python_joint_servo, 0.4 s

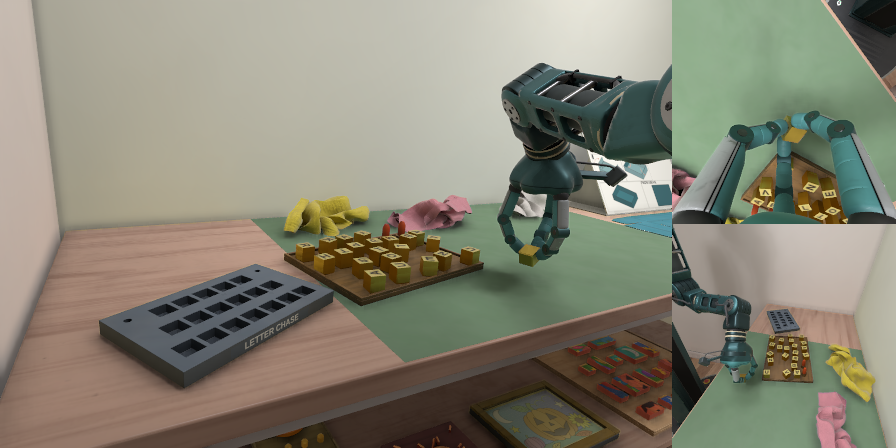R joints 39 0 100 -38 -76 -119, 302 -275 54, -1 -8 -100, 14 99 -8, 12, tips 0 -4 151, 16 9 152, -18 10 152. Torso joints 777. Camera 109 419 248, 64 -72 -26, -73 -68 6
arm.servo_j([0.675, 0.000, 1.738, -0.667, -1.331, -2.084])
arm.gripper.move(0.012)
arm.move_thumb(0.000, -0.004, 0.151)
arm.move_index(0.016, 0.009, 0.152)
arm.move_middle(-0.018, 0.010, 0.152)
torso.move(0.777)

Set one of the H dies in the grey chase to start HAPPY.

arm.servo_j([0.475, -0.096, 1.713, -1.038, -1.259, -1.797])
arm.gripper.move(0.000)
arm.move_thumb(0.000, 0.000, 0.149)
arm.move_index(0.005, 0.003, 0.147)
arm.move_middle(-0.006, 0.003, 0.146)
